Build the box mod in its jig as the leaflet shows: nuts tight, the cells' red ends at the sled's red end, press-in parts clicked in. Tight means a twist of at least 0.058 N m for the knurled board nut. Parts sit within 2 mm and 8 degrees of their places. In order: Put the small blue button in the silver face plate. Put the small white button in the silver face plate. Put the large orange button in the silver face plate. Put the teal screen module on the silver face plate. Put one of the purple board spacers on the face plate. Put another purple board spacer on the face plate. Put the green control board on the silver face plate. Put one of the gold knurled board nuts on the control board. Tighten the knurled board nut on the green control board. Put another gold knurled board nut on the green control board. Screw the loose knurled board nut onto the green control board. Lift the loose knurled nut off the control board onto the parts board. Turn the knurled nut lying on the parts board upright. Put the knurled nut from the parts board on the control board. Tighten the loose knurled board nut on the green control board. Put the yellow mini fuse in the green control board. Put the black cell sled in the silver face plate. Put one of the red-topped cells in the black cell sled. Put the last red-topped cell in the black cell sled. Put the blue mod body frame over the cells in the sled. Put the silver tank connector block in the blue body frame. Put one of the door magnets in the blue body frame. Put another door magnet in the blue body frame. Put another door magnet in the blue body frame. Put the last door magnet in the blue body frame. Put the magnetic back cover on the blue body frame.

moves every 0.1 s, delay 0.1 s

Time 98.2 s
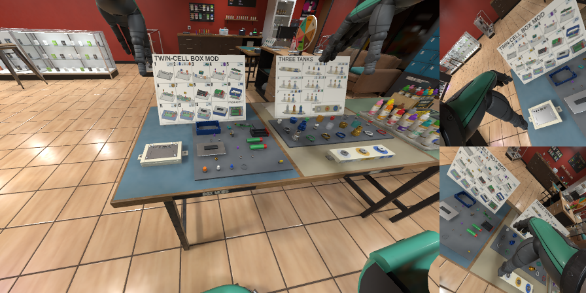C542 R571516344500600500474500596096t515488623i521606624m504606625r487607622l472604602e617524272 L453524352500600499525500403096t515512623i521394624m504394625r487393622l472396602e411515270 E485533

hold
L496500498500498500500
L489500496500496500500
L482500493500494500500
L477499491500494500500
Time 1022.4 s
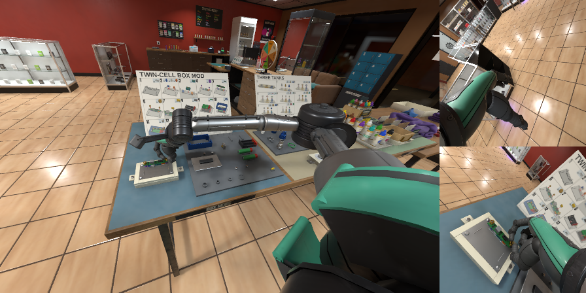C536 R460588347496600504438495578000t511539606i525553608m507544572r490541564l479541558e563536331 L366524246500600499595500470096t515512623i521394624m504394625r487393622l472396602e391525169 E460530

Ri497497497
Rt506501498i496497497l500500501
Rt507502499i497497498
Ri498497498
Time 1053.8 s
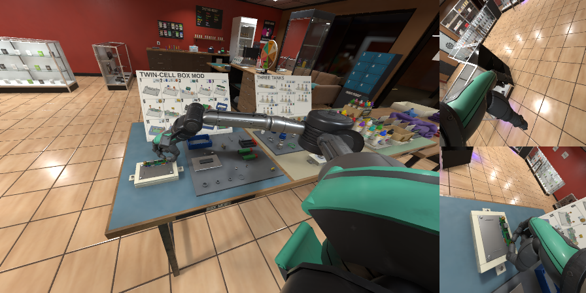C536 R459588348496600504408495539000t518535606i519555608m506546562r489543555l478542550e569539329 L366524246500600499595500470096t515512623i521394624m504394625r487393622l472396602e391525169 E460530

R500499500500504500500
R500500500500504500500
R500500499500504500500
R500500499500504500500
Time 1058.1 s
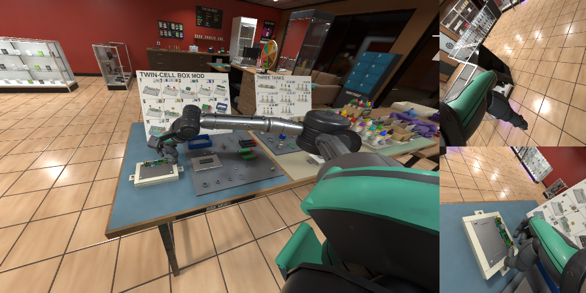C536 R460588348496600504417495555015t517526607i517568608m506543574r490540566l478540559e567539330 L366524246500600499595500470096t515512623i521394624m504394625r487393622l472396602e391525170 E460530

R500499500500506500500
R500500499499507501500
R500500499499507501500
R501500500500507500500
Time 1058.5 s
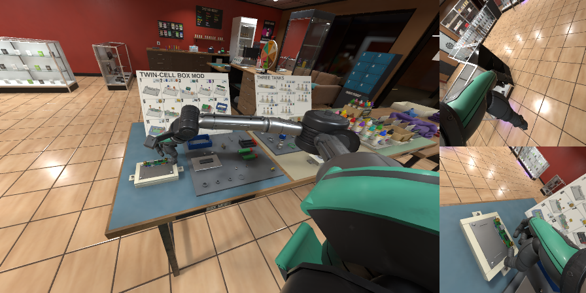C536 R460588347496600503421495561015t517526607i517568608m506543574r490540566l478540559e567539330 L366524246500600499595500470096t515512623i521394624m504394625r487393622l472396602e391525170 E460530

R501499500500507500500
R500500500500507500500
R500499500500507500500
R500500500500507500500
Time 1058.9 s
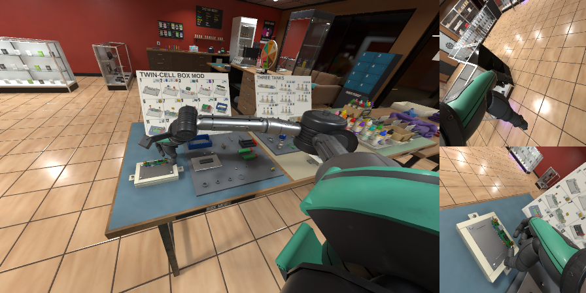C536 R460588347496600503428495569015t517526607i517568608m506543574r490540566l478540559e565540330 L366524246500600499595500470096t515512623i521394624m504394625r487393622l472396602e391525170 E460530

R500499500500507500500
R500500500500507500500
R500499499500507500500
hold
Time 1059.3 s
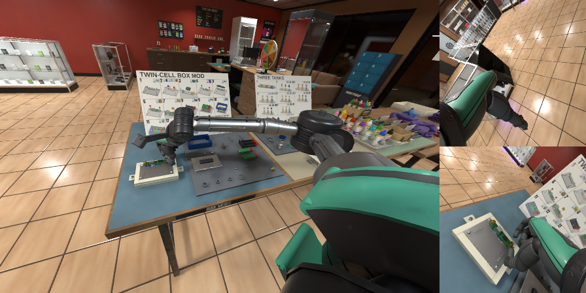C536 R460588348496600503435495576015t517526607i517568608m506543574r490540566l478540559e564540331 L366524246500600499595500470096t515512623i521394624m504394625r487393622l472396602e391525170 E460530

hold
hold
Rt500505500i500495500
hold
Ri500495500
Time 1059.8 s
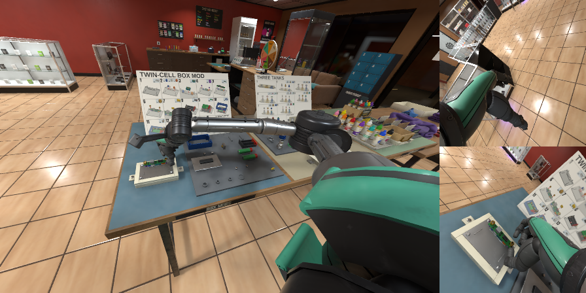C536 R460588347497600504438495578012t517528607i517566608m506543574r490540566l478540559e563540331 L366524246500600499595500470096t515512623i521394624m504394625r487393622l472396602e391525170 E460530

Ri501495500
R501500500t500501500i501495500
Rt500502500i501495500
Rt500503500i500495500
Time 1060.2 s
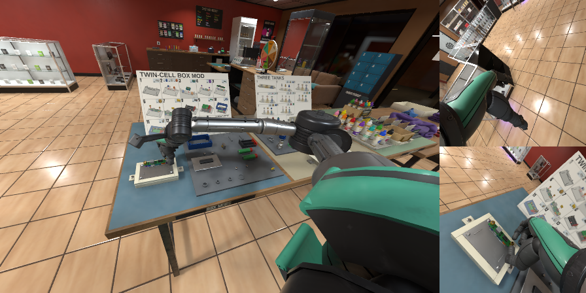C536 R460588347497600504437495578006t517531607i518560608m506543574r490540566l478540559e563540331 L366524246500600499595500470096t515512623i521394624m504394625r487393622l472396602e391525170 E460530

Rt500504500i500495500
Rt500504500i500495500
Rt500499499i500499499
Rt501507495i502492494m500500498r500500498l501500499
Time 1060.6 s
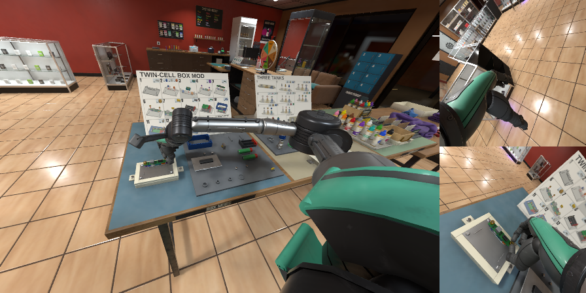C536 R460588347497600504437495578000t517534607i518555609m507543574r490540566l478540559e563540331 L366524246500600499595500470096t515512623i521394624m504394625r487393622l472396602e391525170 E460530

Rt502515490i503485489m500500497r500500497l501500498
Rt503521487i505481485m500500497l501500497
Ri504481486m500500497r500500497
Rt504522486i504479485m500500497r500500497l500500498
